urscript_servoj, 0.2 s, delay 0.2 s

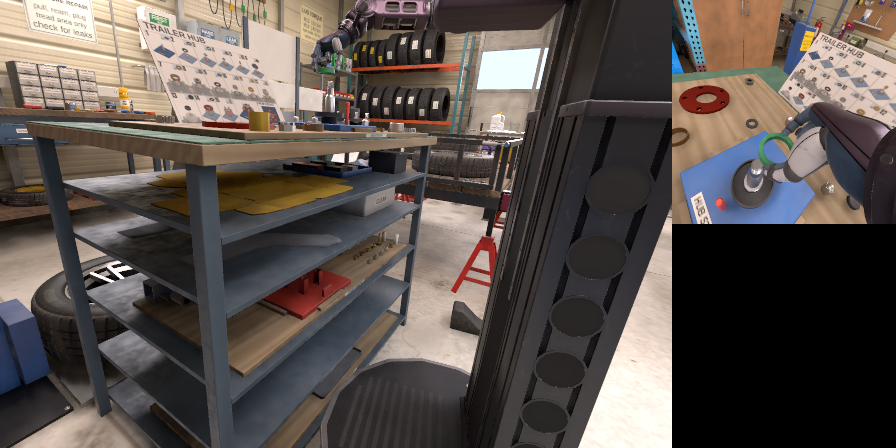R joints 95 93 -96 108 114 -52 -1, 414 -329 1033, -10 40 -91, 97 26 1, 30, tips 13 10 105, 13 67 106, 5 38 53, -9 36 47, -18 35 42. Torso joints 686. Base. Camera 86 562 891, 28 -91 -30, -95 -31 5
servoj([1.6498, 1.6249, -1.6705, 1.8809, 1.9967, -0.9051, -0.0207])
rq_move(160)
set_thumb([0.013, 0.010, 0.105])
set_index([0.013, 0.067, 0.106])
set_middle([0.005, 0.038, 0.053])
set_ring([-0.009, 0.036, 0.047])
set_little([-0.018, 0.035, 0.042])
set_torso([0.686])
set_base([0.000, 0.000, 0.0000])

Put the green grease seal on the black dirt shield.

servoj([1.6187, 1.6659, -1.6863, 1.9563, 2.0131, -0.8761, -0.0639])
rq_move(209)
set_thumb([0.014, 0.022, 0.103])
set_index([0.014, 0.056, 0.105])
